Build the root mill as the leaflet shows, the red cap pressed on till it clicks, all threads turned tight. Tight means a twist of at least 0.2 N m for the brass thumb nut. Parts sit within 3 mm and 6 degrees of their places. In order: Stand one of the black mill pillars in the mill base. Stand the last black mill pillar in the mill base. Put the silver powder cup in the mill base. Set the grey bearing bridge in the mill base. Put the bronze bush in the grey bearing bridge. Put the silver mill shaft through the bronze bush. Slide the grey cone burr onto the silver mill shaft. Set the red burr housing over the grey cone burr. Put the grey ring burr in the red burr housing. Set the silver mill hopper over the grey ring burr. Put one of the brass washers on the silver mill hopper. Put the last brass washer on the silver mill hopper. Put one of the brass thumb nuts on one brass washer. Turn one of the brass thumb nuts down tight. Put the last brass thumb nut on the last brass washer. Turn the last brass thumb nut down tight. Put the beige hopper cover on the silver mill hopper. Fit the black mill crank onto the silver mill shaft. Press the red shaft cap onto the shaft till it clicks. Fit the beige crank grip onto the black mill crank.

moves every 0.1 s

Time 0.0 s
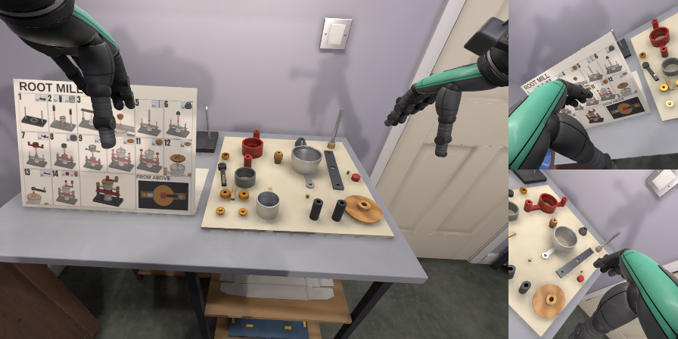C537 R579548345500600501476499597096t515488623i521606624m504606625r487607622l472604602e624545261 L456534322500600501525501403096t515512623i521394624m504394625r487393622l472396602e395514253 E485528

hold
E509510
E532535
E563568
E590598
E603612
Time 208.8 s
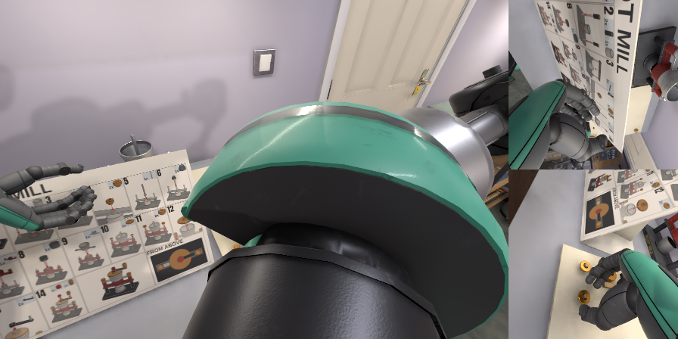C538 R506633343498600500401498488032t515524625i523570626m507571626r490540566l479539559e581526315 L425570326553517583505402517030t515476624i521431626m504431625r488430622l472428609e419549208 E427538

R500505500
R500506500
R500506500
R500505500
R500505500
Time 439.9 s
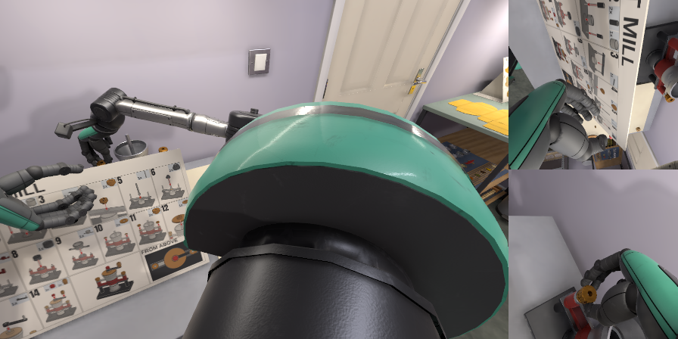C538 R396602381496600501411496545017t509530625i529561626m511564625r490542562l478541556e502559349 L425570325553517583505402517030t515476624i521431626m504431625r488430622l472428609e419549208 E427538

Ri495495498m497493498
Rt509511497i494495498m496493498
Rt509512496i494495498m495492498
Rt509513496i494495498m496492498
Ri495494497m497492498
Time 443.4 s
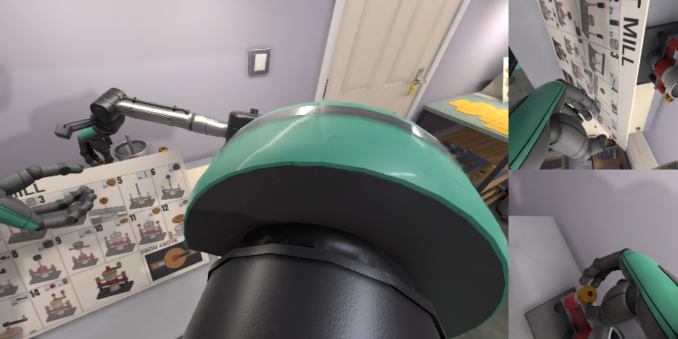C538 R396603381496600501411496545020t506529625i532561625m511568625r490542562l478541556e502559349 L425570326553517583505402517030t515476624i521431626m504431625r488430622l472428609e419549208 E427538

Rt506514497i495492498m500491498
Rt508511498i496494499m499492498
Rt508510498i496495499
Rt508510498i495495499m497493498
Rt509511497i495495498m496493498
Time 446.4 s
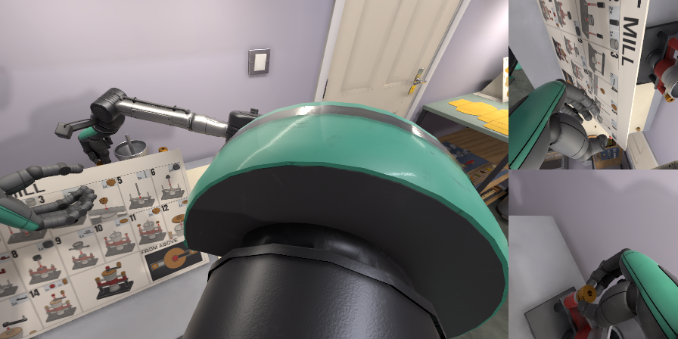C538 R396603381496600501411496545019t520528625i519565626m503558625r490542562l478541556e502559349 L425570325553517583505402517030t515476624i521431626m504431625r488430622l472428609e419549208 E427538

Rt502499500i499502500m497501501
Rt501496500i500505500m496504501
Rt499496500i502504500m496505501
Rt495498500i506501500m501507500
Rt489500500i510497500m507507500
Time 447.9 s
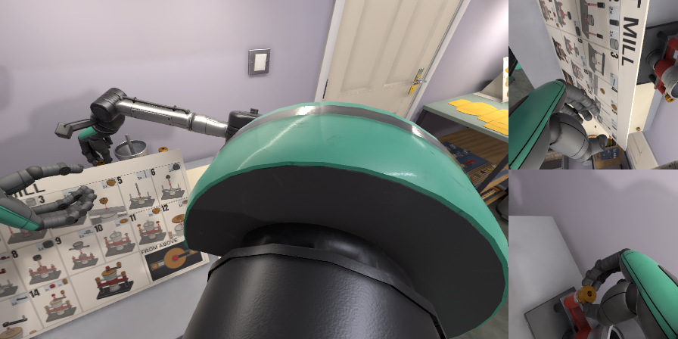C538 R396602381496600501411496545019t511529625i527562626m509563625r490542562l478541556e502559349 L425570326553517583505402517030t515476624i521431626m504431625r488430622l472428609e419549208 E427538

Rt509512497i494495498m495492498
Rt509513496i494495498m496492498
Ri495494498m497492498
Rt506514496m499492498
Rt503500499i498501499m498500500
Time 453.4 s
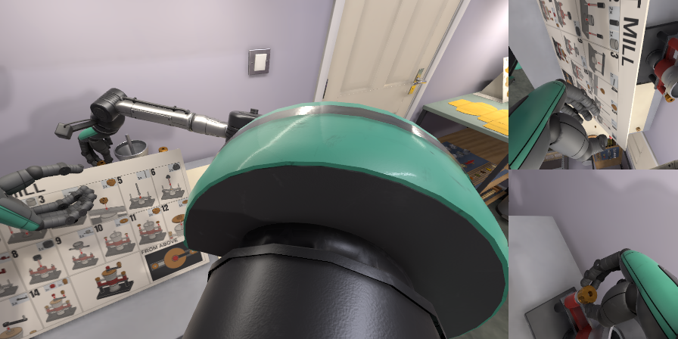C538 R396603381496600501411496545018t508530624i529560625m512564625r490542562l478541556e502559349 L425570326553517583505402517030t515476624i521431626m504431625r488430622l472428609e419549208 E427538

Rt508511498i496495499m497493498
Rt508511497i495496498m496493498
Rt509512497i494496498m495492498
Rt509513497i494495498
R500500499t508513496i494495498m496492498
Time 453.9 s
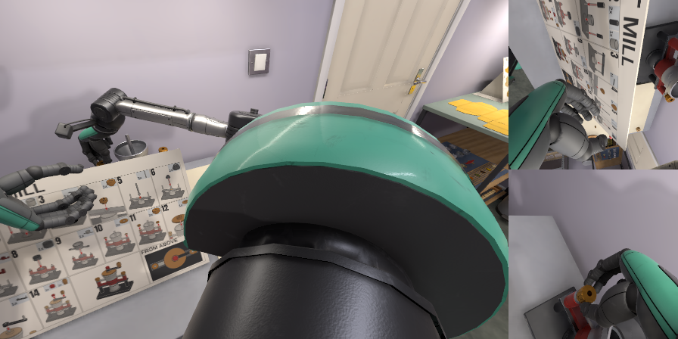C538 R396603381496600501411496545019t515528625i523564626m506561624r490542562l478541556e502559349 L425570325553517583505402517030t515476624i521431626m504431625r488430622l472428609e419549208 E427538

Rt507514496i495494498m497492498
Rt506514496i496494498
Rt503500500i498501500m498500501
Rt502497500i499503500m496503501
Rt501496500i500504500m496504501
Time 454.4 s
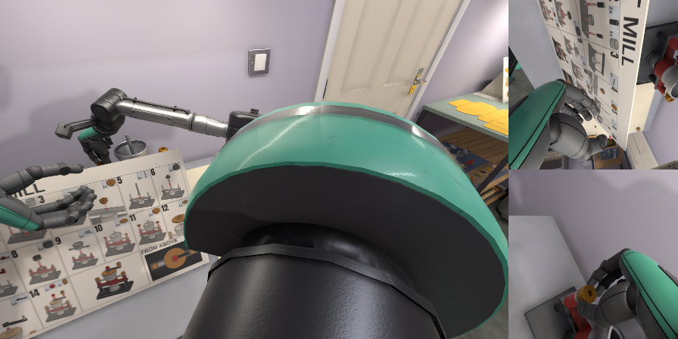C538 R396603381496600501411496545023t520526625i518567626m501560625r490542562l478541556e502559349 L425570326553517583505402517030t515476624i521431626m504431625r488430622l472428609e419549208 E427538

Rt498497499i503503499m498505500
Rt493498500i508500500m504506500
Rt488501500i511496500m509507500
Rt487502500i511494500m511506500
Rt493505500i505493500m507502500
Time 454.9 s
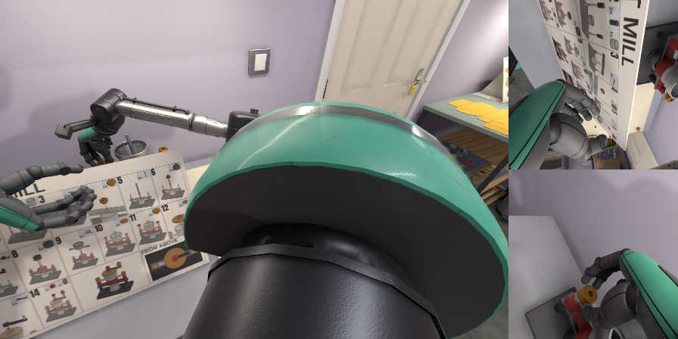C538 R396603381496600501411496545026t507525625i532565626m510569625r490542562l478541556e502559349 L425570326553517583505402517030t515476624i521431626m504431625r488430622l472428609e419549208 E427538

Rt500509499i499493499m503496499
Rt505514498i495491498m500491498
Rt506514497i495492498m499491498
Rt508511498i496494499m499492498
Rt508510498i496495499m498493498
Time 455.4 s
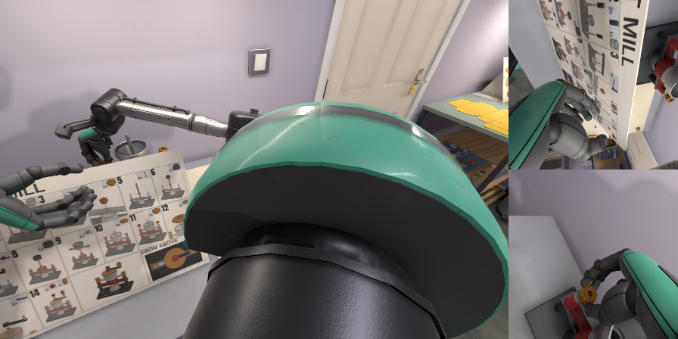C538 R396603381496600501411496545017t508530625i529561626m512564625r490542562l478541556e502559349 L425570325553517583505402517030t515476624i521431626m504431625r488430622l472428609e419549208 E427538

Rt509510497i495495498m497493498
Rt509511497i494495498m496492498
Rt509512497i494495498m495492498
Rt509513497i494495498m495491498
Rt508513496i495494498m496491498
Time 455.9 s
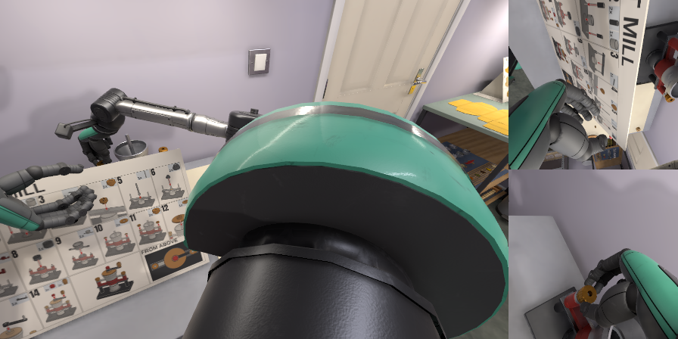C538 R396603381496600501411496545020t516528625i522565626m505561625r490542562l478541556e502559349 L425570325553517583505402517030t515476624i521431626m504431625r488430622l472428609e419549208 E427538

Rt507514496i495494498m498491498
hold
Rt502499499i499502499m497501500
Rt501496499i500505499m496504500
Rt499496500i502504500m497505500
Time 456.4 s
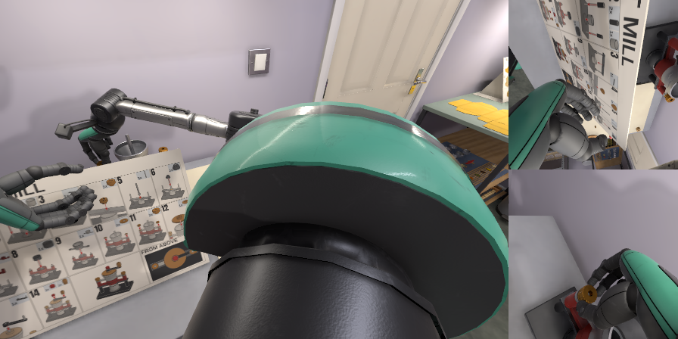C538 R396603381496600500411496545024t521526624i519569625m500560625r490542562l478541556e502559349 L425570326553517583505402517030t515476624i521431626m504431625r488430622l472428609e419549208 E427538

Rt494497500i506501500m502506500
Rt489499500i510497500m507507500
Rt487502500i511494500m511507500
Rt490504500i508494500m509504500
Rt497508500i502493500m505498500
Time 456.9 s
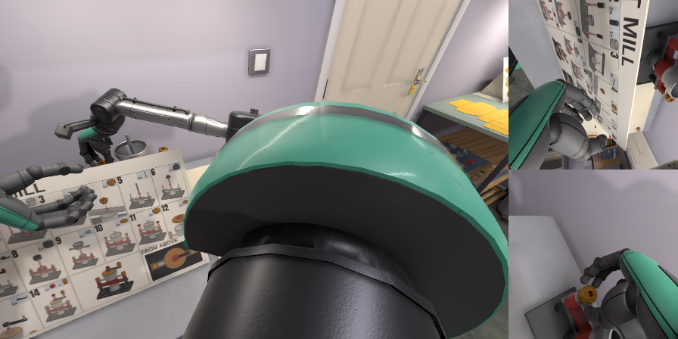C538 R396603381496600501411496545025t506527624i532563625m511569625r490542562l478541556e502559349 L425570326553517583505402517030t515476624i521431626m504431625r488430622l472428609e419549208 E427538

R500500500t503512499i497492499m501493499
Rt506514497i494491498m499491498
Rt508511498i495494499m499492498
Rt508510498i496495499m498493498
Rt509510498i496495498m497493498
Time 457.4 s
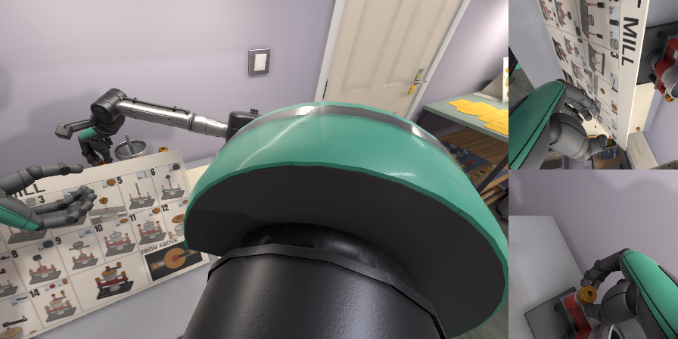C538 R396603381496600501411496545018t509530625i529561626m511564625r490542562l478541556e502559349 L425570326553517583505402517030t515476624i521431626m504431625r488430622l472428609e419549208 E427538

Rt509511497i495496498m496493498
Rt509512497i494496498m496492498
Rt509512496i494495498m496492498
Rt508513496i494495498m496492498
Rt507514496i495494498m497492498
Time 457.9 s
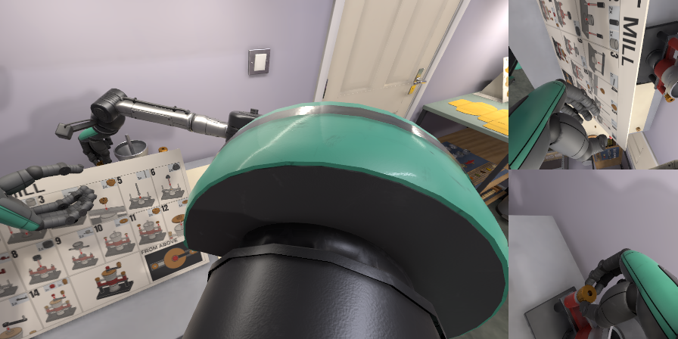C538 R396603381496600501411496545019t517528625i521565626m504559624r490542562l478541556e502559349 L425570325553517583505402517030t515476624i521431626m504431625r488430622l472428609e419549208 E427538

Rt506514496i496493498m498493498
Rt502511497i498494498m499496499
Rt501504499i499499499m498500500
Rt502497500i500504500m497504501
Rt502496500i501504500m497505501
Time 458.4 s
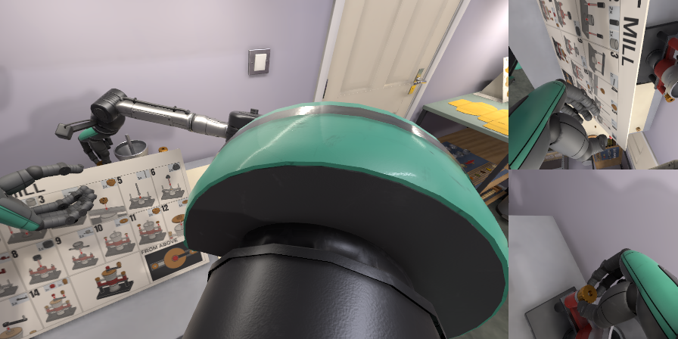C538 R396603381496600501411496545022t520526625i518568626m500559625r490542562l478541556e502559349 L425570326553517583505402517030t515476624i521431626m504431625r488430622l472428609e419549208 E427538

Rt500497500i503503500m499505501
Rt496498500i505501500m501504500
Rt494499500i506499500m503504500
Rt499500500i501500500m500499500
Rt501500500m500501500
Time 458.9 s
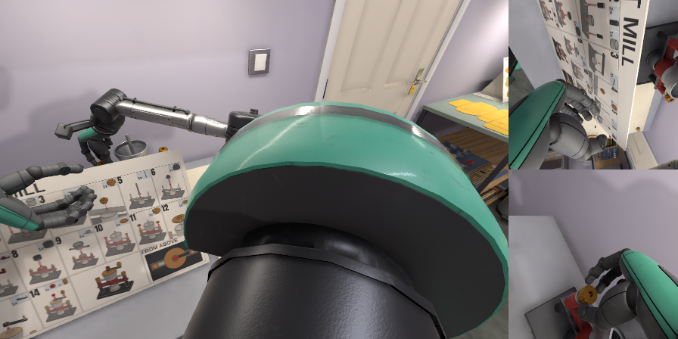C538 R396603381496600501411496545028t517524625i523569626m500564625r490542562l478541556e502559349 L425570326553517583505402517030t515476624i521431626m504431625r488430622l472428609e419549208 E427538

Rt499500500i499501500m504505500r500499503l501499502
Ri501501500m505506500r500498504l501498503
Rt498504500i501496500m505496500r500499503
Rt499506500i500494500m502495500
Rt500506500i500494500m501495500l500500501
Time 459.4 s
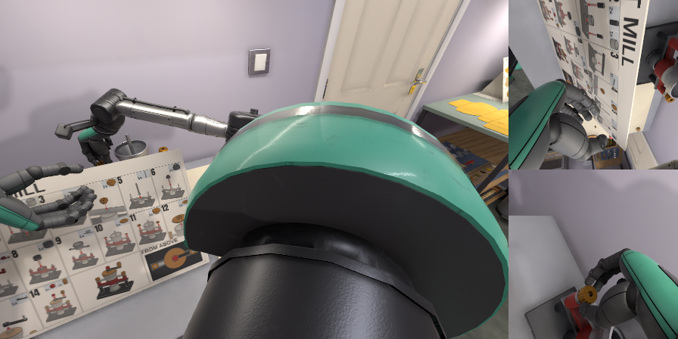C538 R396603381496600501411496545023t515527625i524565626m506564625r490540566l479539559e502559349 L425570326553517583505402517030t515476624i521431626m504431625r488430622l472428609e419549208 E427538

Rt500501500i500494500m500495500
Ri500499500m500494500
Rt500506499i500497499m500498499
Rt500512497i499496498m500498498r500500498l500500498
Rt501513497i499495499m500498498r500500497l501500497
Ri499495499m500497498r500500497
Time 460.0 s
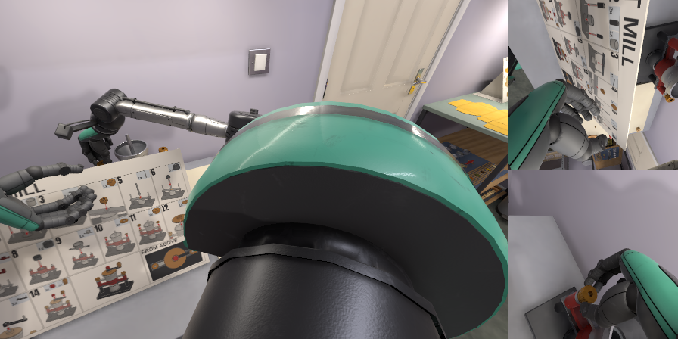C538 R396603381496600501411497545021t515528625i524564626m506563625r490540564l479539558e502559349 L425570326553517583505402517030t515476624i521431626m504431625r488430622l472428609e419549208 E427538

Rm500496498r500500497l501501497
Ri499494498r500500497
Rr500500497l500500498
Rt501512497r500500497l500500498
Rl500500498
Rm499495498r500501497l500501498
Ri499494498l500501498
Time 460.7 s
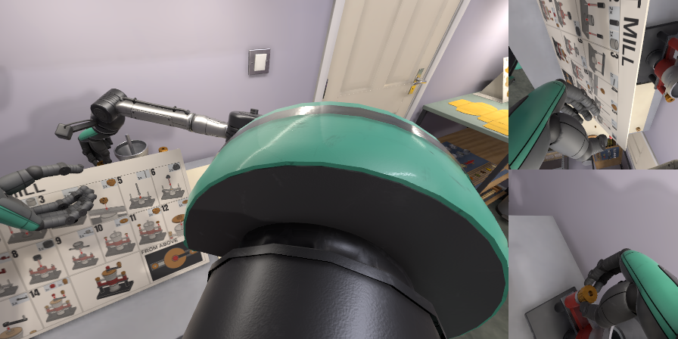C538 R396603381496600501411496545020t515528625i524564626m506562625r490540559l479540553e502559349 L425570326553517583505402517030t515476624i521431626m504431625r488430622l472428609e419549208 E427538

hold
hold
Rr500501499l500501499
hold
hold
Rr499501499
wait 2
Rt501510498i499495499r500500501l500500501
Rt500499500i501502500m498502500r500499502
Rt500495500i502504500m497504500r500499502l500499502
Rt498496500i504503500m500505500r500499502l501499502
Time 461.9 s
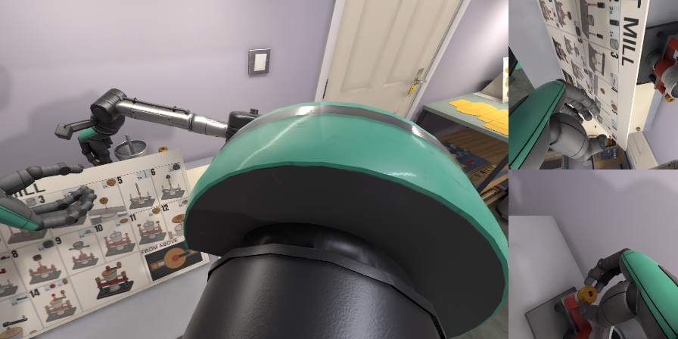C538 R396603381496600501411496545024t515526625i525566625m504564625r490541558l478542552e502559349 L425570326553517583505402517030t515476624i521431626m504431625r488430622l472428609e419549208 E427538

Rt495498500i505500500m503505500r500500502
Rt492501500i506497500m506504500r500500502l501500501
Rt493502500i505496500m506503500l500500501
Rt497505500i502495500m504499500r500500501l500500501
Rt502510499i497493499m502494499r500500501
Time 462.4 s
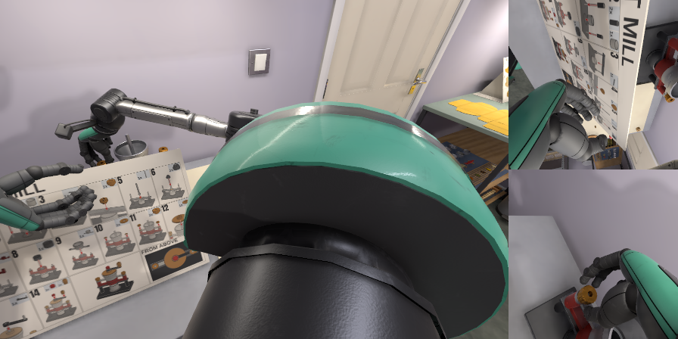C538 R396603381496600501411496545025t507526625i532563626m511569625r490541560l478541554e502559349 L425570326553517583505402517030t515476624i521431626m504431625r488430622l472428609e419549208 E427538

Rt505514498i495491498m500490498r500500501l501500501
Rt508512498i495494498m499491498
Rr500500501
Rt508511498i496495499m497493498
Rt508511497i495495498
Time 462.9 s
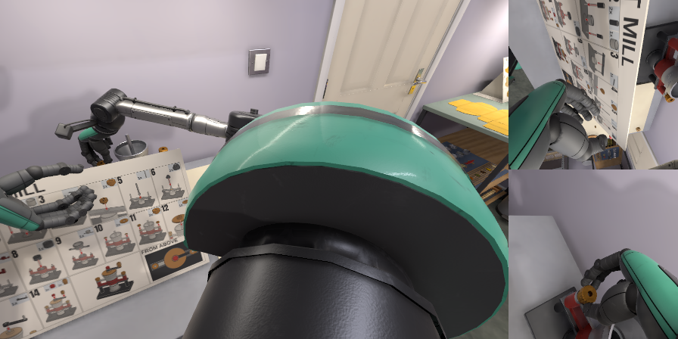C538 R396603381496600501411496545018t510529625i529561625m511564625r490541562l479541555e502559349 L425570325553517583505402517030t515476624i521431626m504431625r488430622l472428609e419549208 E427538

Rt508512497i494495498m496492498
Rt508512497i494495498m496492498
Rt508513496i495495498m496492498l500500501
Ri495494498m497492498
Rt506514496i496494498m498492498
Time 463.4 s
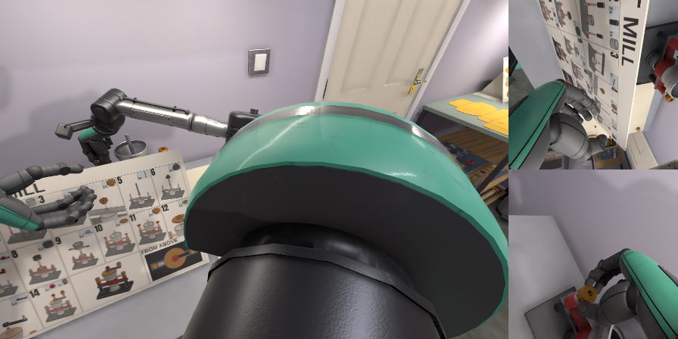C538 R396603381496600501411496545020t518528625i522565626m505560625r490541562l478541556e502559349 L425570325553517583505402517030t515476624i521431626m504431625r488430622l472428609e419549208 E427538

Rt502500500i498500500m497499501
Rt501498500i499503500m496502501
Rt501496500i500505500m495503500
Rt499497499i502503499m498504499
Rt495498500i506500500m503506500
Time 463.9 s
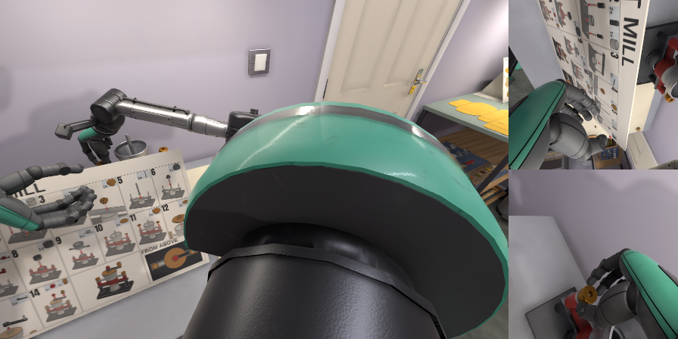C538 R396603381496600501411496545026t520524625i520569625m499562625r490541562l478541556e502559349 L425570326553517583505402517030t515476624i521431626m504431625r488430622l472428609e419549208 E427538

Rt490500500i510496500m508507500
Rt488502500i510494500m510506500
Rt492504500i506494500m508502500
Rt499508499i500494499m504497499
Rt504513498i496492498m501492498
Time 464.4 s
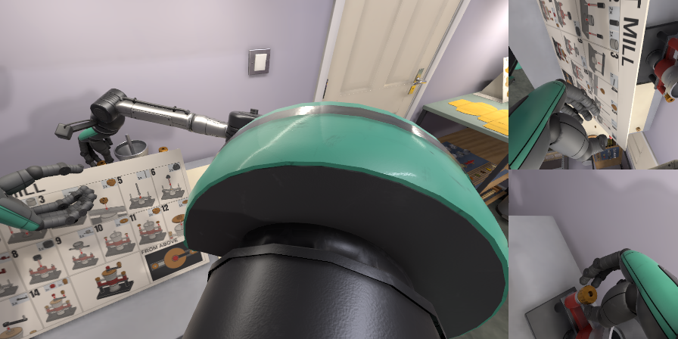C538 R396603381496600501411496545022t507528625i532562625m511568625r490541562l478541556e502559349 L425570326553517583505402517030t515476624i521431626m504431625r488430622l472428609e419549208 E427538

Rt506514497i495492498m499491498
Rt507511498i496495499m499492499
Rt508511498i496495499m498493499
Ri495496499m497493498
Rt508512497i495496498m496493497
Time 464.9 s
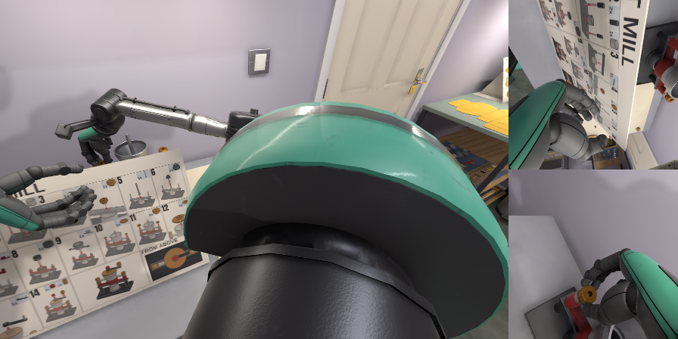C538 R396603381496600501411496545019t511529625i528561626m511564625r490541562l478541556e502559349 L425570326553517583505402517030t515476624i521431626m504431625r488430622l472428609e419549208 E427538

Rt508512497i494496498m496492498
Rt509513497i494495498m496492498
Rt508513496i495495498m496491498
Rt508514496i496494498
Ri497494498m498492498
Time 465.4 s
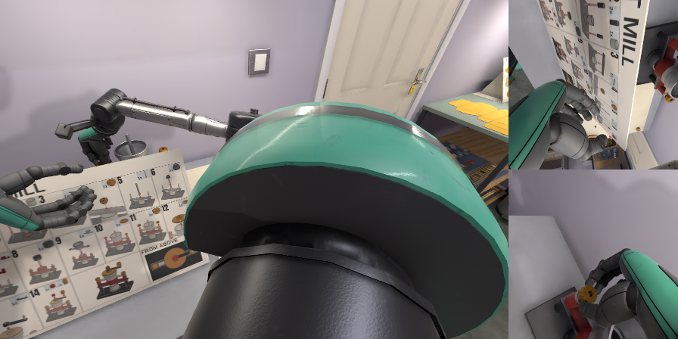C538 R396603381496600501411496545020t517528625i521564626m504560625r490541562l478541556e502559349 L425570326553517583505402517030t515476624i521431626m504431625r488430622l472428609e419549208 E427538

Rt504499500i498502500m497500500
Rt503496500i500505500m496503500
Rm497504500
Rt497497500i505502500m501505500
Rt491499500i508498500m506506500
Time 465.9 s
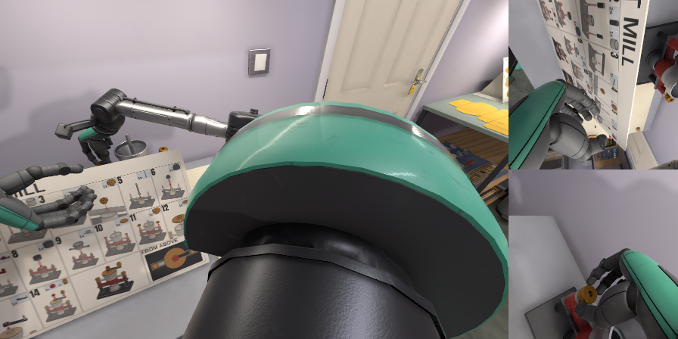C538 R396603381496600501411496545027t520524625i522569626m500563625r490541562l478541556e502559349 L425570326553517583505402517030t515476624i521431626m504431625r488430622l472428609e419549208 E427538

Rt488501500i510495500m509506500
Rt490503500i508494500m509504500
Rt496507499i503494499m505499499
Rt502512498i497492499m502494499
Rt505514497i494491498m500491498
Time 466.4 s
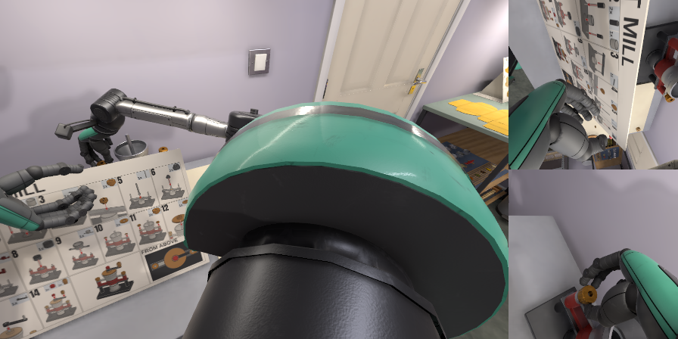C538 R396603381496600501411496545019t508529625i531560625m511566624r490541562l478541556e502559349 L425570326553517583505402517030t515476624i521431626m504431625r488430622l472428609e419549208 E427538

Rt508512498i495494499m499492499
hold
Rt508511498i496495498m497493498
Rt508512497i495496498m496493498
Rt509512497i495496498m496492498
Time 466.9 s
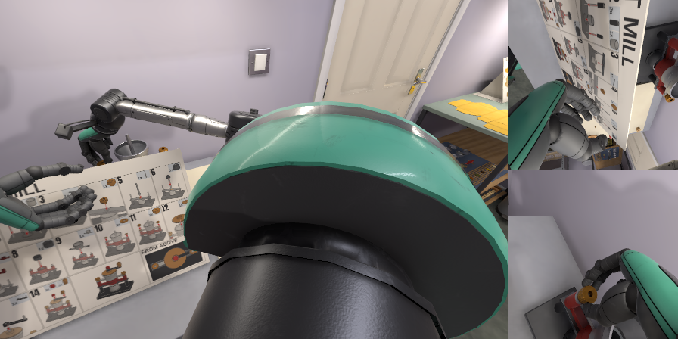C538 R396603381496600501411496545019t510529625i527561625m509564625r490541562l478541556e502559349 L425570326553517583505402517030t515476624i521431626m504431625r488430622l472428609e419549208 E427538

Rt510512497i494496498m496492498
Rt510513497i495496498m496491498
Ri495495498
Rt508514496i496494498m498491497
Rt504512497i497494498m499494498
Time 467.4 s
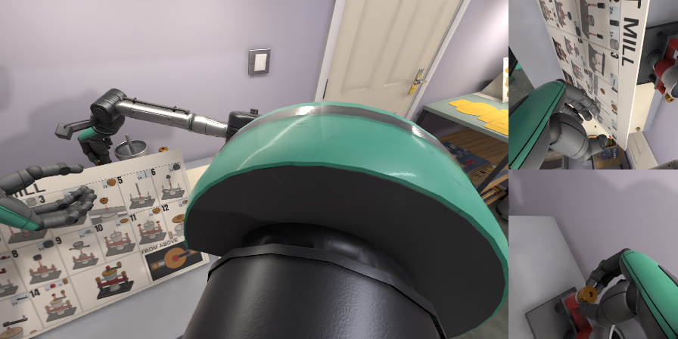C538 R396603381496600501411496545020t516528625i520564625m504560625r490541562l478541556e502559349 L425570326553517583505402517030t515476624i521431626m504431625r488430622l472428609e419549208 E427538

Rt504506498i499499499m498497499
Rt504498500i500504500m496501500
Rt505496500i501505500m496502500
Rt502497500i502503500m498503500
Rt498498500i503501500m501504500
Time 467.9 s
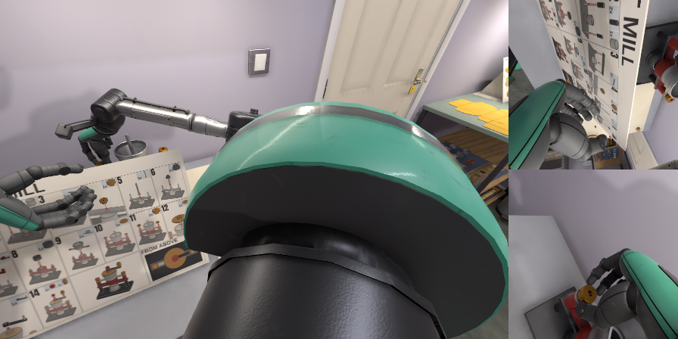C538 R396603381496600501411496545027t520524625i521569625m499562625r490541562l478541556e502559349 L425570325553517583505402517030t515476624i521431626m504431625r488430622l472428609e419549208 E427538

Rt496499500i504500500m503504500
Rt496499500i504499500m503503500
Rt501500500i499500500m499500500
Rt499500499i499501500m503504500r500500502l500499502
Rt498500499i499502500m504505500l500498503
